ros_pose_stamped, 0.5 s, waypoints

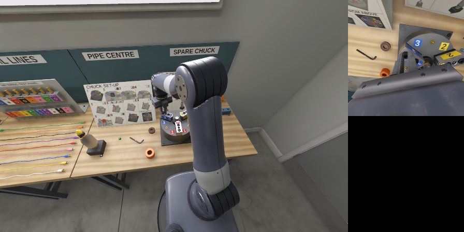R 513 170 154, -1 -1 -100, 44 -90 0, 14. Base. Head -5 50. Camera 17 147 699, 64 -6 -77, -9 -100 0
pose: {position: {x: 0.5134, y: 0.1695, z: 0.1536}, orientation: {x: 0.974, y: 0.226, z: -0.006, w: 0.002}}
gripper: {position: 0.0136}
base: {forward: 0.0000, left: 0.0000, turn_left: 0.000}
head: {pan: -0.088, tilt: 0.874}

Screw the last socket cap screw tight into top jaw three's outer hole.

pose: {position: {x: 0.5159, y: 0.1705, z: 0.1523}, orientation: {x: 0.933, y: -0.361, z: -0.003, w: 0.002}}
gripper: {position: 0.0005}
base: {forward: 0.0005, left: 0.0005, turn_left: -0.001}
